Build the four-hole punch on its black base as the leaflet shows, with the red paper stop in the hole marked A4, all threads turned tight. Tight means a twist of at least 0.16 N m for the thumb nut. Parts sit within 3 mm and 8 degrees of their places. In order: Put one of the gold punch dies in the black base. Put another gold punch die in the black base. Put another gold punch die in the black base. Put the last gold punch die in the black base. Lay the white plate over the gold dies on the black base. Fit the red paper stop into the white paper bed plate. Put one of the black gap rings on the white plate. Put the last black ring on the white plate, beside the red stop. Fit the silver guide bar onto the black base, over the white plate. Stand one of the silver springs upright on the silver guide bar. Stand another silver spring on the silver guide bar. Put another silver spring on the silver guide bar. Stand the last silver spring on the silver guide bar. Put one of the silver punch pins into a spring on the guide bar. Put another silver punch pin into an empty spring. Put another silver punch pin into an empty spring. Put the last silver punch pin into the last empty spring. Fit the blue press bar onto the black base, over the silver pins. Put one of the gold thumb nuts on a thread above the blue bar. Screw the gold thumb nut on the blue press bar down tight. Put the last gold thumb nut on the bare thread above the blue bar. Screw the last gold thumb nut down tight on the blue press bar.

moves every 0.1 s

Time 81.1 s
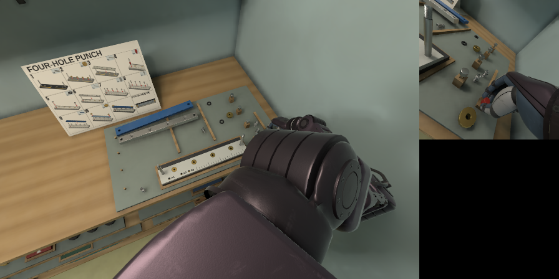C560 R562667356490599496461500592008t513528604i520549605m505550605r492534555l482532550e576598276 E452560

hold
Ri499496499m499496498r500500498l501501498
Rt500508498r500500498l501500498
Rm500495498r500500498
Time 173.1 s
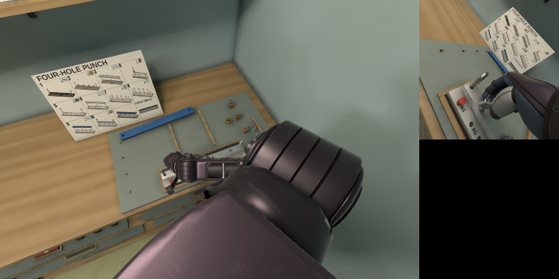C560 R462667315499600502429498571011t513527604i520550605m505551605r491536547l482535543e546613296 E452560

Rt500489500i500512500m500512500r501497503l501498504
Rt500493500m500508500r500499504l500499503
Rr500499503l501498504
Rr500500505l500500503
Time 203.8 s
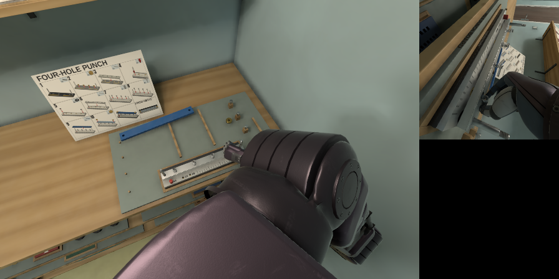C560 R518670341505557582400500505007t513525604i513553605m505536562r492534555l483533550e567606258 E452560

Rt500502500i500498500
Rt500504499i501495499m500500499
Rt500509497i501491497m500500498r500500498l500500498
Rt501513496i502487495m500500497
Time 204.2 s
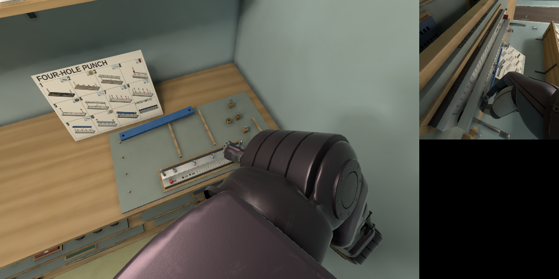C560 R518670341505557582400500505002t513528604i513550605m505536561r492534554l482533549e567606258 E452560

Rm500500497r500500497
Rm500500497l501500498
Ri502489496m500500497r500500498
Rr499500498l500500498
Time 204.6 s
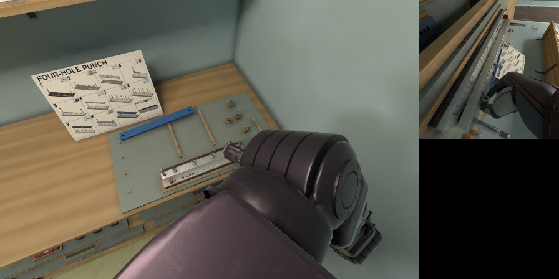C560 R518670341505557582400500505002t513528604i513549605m505537558r492534552l483533547e567606258 E452560

Rm500500497r499500498l500500498
hold
R499498500m500500498r500500498l500500498
R498494500500501500500m500500498r500501498l500501498
R495487502499502500500
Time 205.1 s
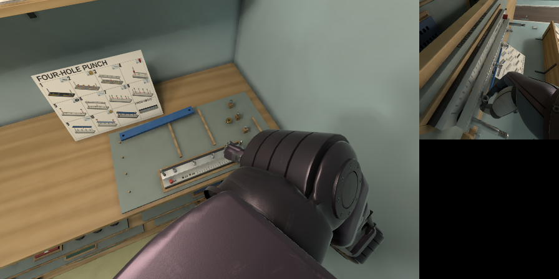C560 R518669341505557582400500506002t513528604i514549605m506537555r492534549l482533544e568605258 E452560

R490483505497503500500
R487486507493507501500m500501499r500501499l500501499e526476551
R486493508489511502500e517479557
R486498508486514502500
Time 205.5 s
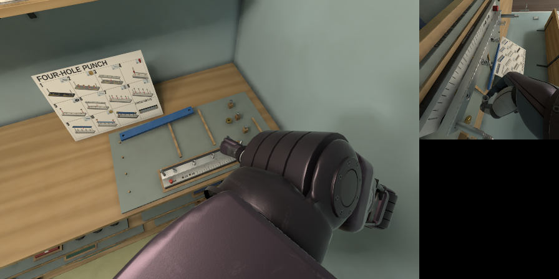C560 R514664343511564576401499515002t513528604i514549605m506537553r492535548l482534543e577598275 E452560

R487500507486514503500
R487501506486514503500r500501499
R487501506487515504500
R487502507487515504500
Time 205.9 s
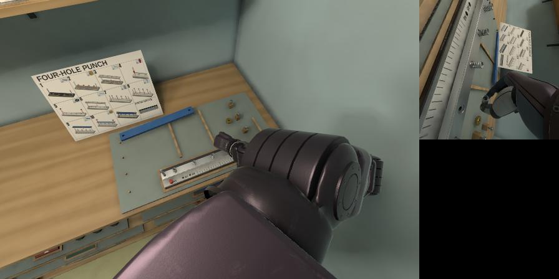C560 R511665345520576562405500531003t513528604i514549605m506538553r492536547l482535543e575596288 E452560

R488502507487514505500
R488502508487514506500
R488502508488514507500
R488502508488515508500
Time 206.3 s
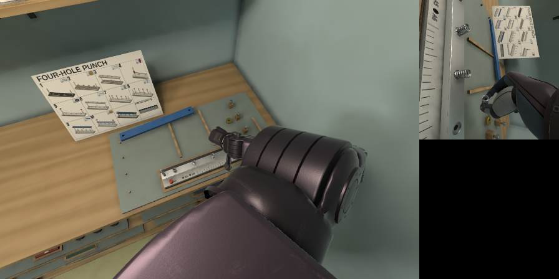C560 R506667348525588541414500551003t513528604i514549605m506538553r492536547l482535543e571598294 E452560

R489502507488515508500
R489502507489514508500
R489503507490514509500
R489503507490514510500
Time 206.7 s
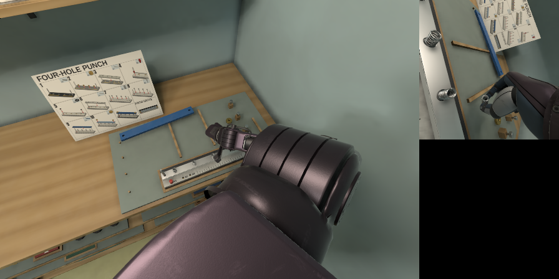C560 R502668350521595522426500567003t513528604i514549605m506538553r492536547l482535543e566601296 E452560

R489503507490515510500
R490502507491515510500
R490502507492514511500
R490503507493514511500t502512496
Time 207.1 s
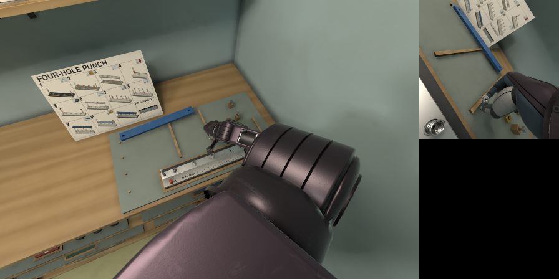C560 R498669352510599507441500581003t513528604i514549605m506538553r492536547l482535543e562604297 E452560

R490503507493514511500
R490503506493514512500
R490503506494514513500
R491504506495515513500
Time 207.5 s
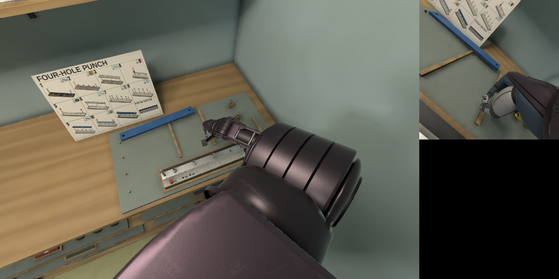C560 R494671355494600496457500590002t513528604i514549605m506538553r492536547l482535543e558608295 E452560

R491503506496515512500
R491504505496515513500
R490504505496515513500
R490504505497514514500
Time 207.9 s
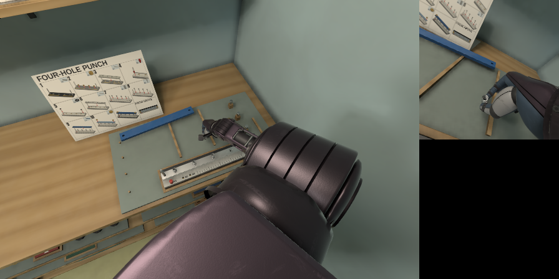C560 R490672357475597494476500597002t514528604i514549605m506538553r492536547l482535543e553612291 E452560

R490504505498514513500
R491505504499514513500
R491506504499515513500
R491506504500515514500
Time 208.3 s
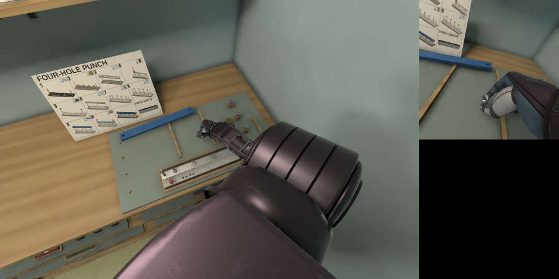C560 R486674359459591497493500600002t514528604i514549605m506538553r492536547l482535543e546617286 E452560

R491507504501514514500
R493510503501511511500
R494511502501508508500
R496508501501505504500
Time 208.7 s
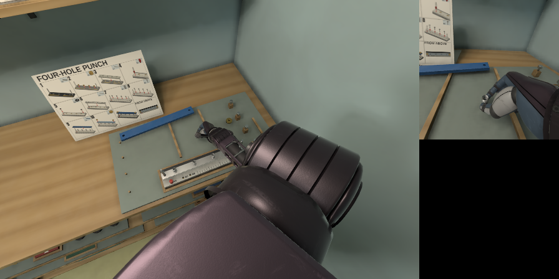C560 R483677361445583505510501600002t514528604i514549605m506538553r492536547l482535543e539620282 E452560

R498504500
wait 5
R500500499
hold
hold
hold
R499501499500500499500
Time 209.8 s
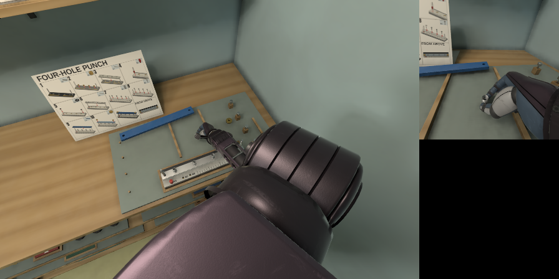C560 R482678361443582507513500599002t514528604i514549605m506538553r492536547l482535543e538620281 E452560

R499503499500500498500
R499505499
R500505500
R499504500
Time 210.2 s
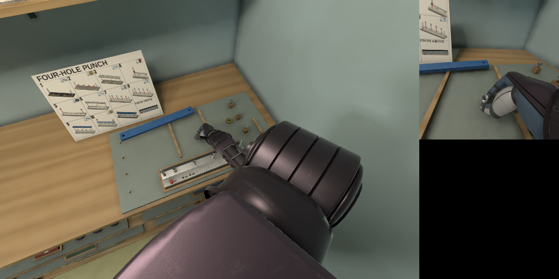C560 R482680361444583507513500599002t514528604i514549605m506538553r492536547l482535543e537621281 E452560

hold
R499501499
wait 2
R500500499t501506498i501495498
Rt500501500i500499500
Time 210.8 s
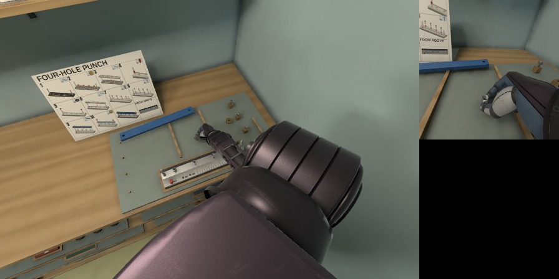C560 R482681361444583507513500599003t514528604i514550605m506538553r492536547l482535543e537621281 E452560

Rt500498500i500502500
Rt500496500i500504500
Rt500494500i500506500m500500502r500500501l500500501
Rt499494500i499506500m500500503r500497503l500499504
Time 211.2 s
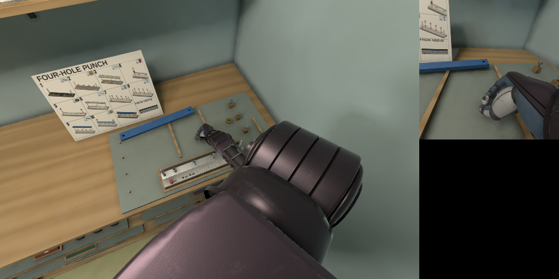C560 R482681361444583507513500599010t513523604i514555605m506538554r492536547l482535543e537621281 E452560

Rm500500505r500498505
Rm500500505r500499503
R499499500r500500502l501498503
R499497500r500500502l501499503
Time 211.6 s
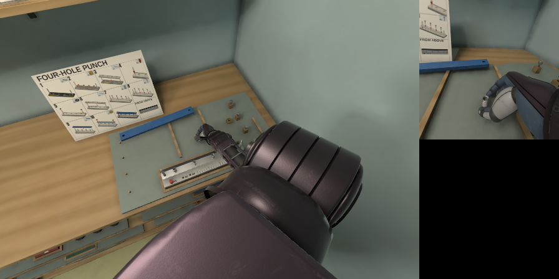C560 R482681361444583507513500599015t513521604i513558605m506537559r492534551l482533547e537621281 E452560

R499493499500500499500m500500502
R499487499500500498500r500500502
R498486499499500493500r500500502l500500501
R496489500499500487500m500500501e492503500
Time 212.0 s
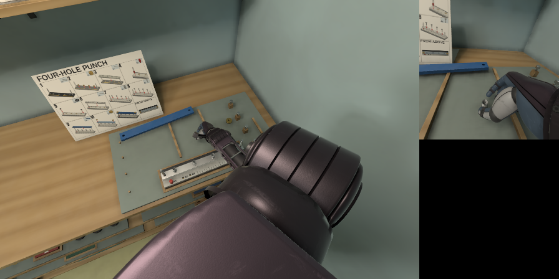C560 R482677361449586506513500599015t513520604i513558605m506537561r492534554l482532550e537621280 E452560

R495492500498500482500r500500502
R496494500498500480500
R497495500498500484500m500500501
hold
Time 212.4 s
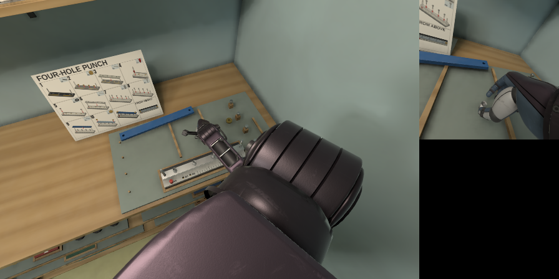C560 R482674361470595505513499599015t513520604i513558605m506537562r492534556l482532550e532622281 E452560

hold
hold
Ri500501500
Rt500497501i500505501m499499504
Rt500487502i501514502m499502518
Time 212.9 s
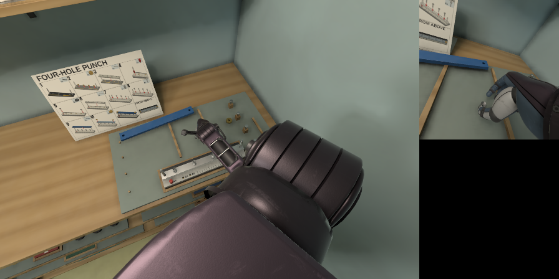C560 R482674361470595504513499599015t513520604i513558605m506537562r492534556l482532550e531622281 E452560

Rt500477501i504523501m498519535
Rt500474498i504522499m499546537
Rt500481497i505517497m500546524
Ri504509498m502535508
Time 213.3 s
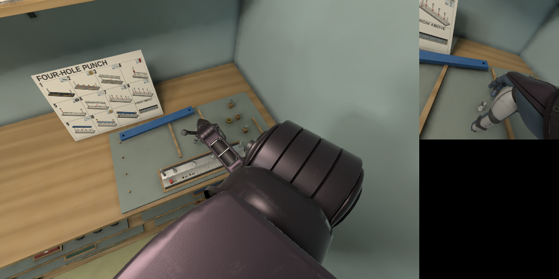C560 R482674361470595504513499599073t512494604i517585605m504574605r492534556l482532550e531622281 E452560

Rm502516501
Rm501507500
hold
R499500499500500499500t500509501i500495501m500495499
